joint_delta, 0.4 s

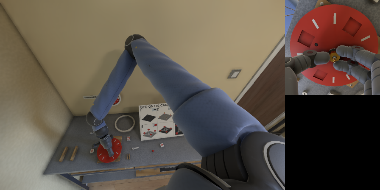R joints 101 8 -136 117 -45 -9 -172, 552 -2 35, 0 0 -100, 100 5 0, 8, tips 0 -16 158, 15 16 160, -15 13 159. Torso joints 795. Base. Camera 132 -46 842, 67 -38 -63, -49 -87 0

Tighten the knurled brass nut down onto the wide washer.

R487514523496473496716492t500505498i500494498m500496499 T499 B500500500
